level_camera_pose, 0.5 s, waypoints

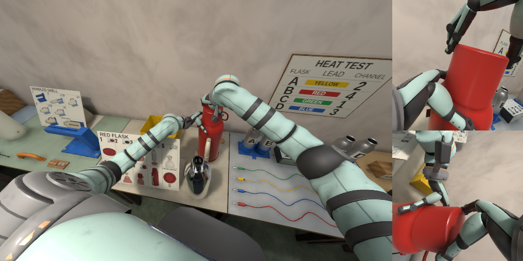R 67 371 460, 33 88 35, -72 0 69, 81, tips 13 -14 102, 17 90 104, 3 86 105. L 62 459 461, 87 47 -13, -18 7 -98, 81, tips 14 28 92, 18 -96 100, 4 -101 99. Base. Head 23 46. Camera 744, -1 75 67, 100 1 0
R517593365533588535428500569081t500500500i500500500m500500500 L515615365587547487482507402081t500500500i500500500m500500500 B500500500 E500500

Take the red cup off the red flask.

R517591365533588535428500569070t500525505i500485504m500493501 L516615365587547487482507402081t499498501i500504502m500504501
